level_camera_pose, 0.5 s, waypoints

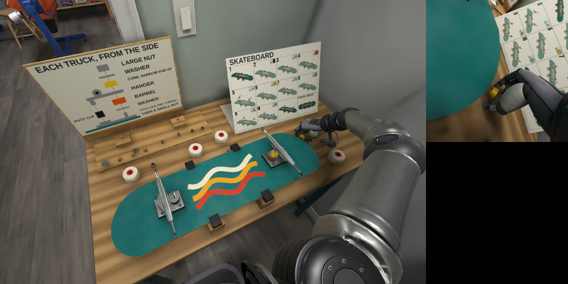R 373 619 509, 8 99 7, -75 1 66, 21, tips 12 16 104, 12 63 105, 5 37 62, -8 34 55. Base. Head -25 52. Camera 634, 0 79 62, 100 0 0
R593655377508599507425501566021t500500500i500500500m500500500r500500500 B500500500 E500500

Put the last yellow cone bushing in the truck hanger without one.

R592655377530591528432500573022r500500499
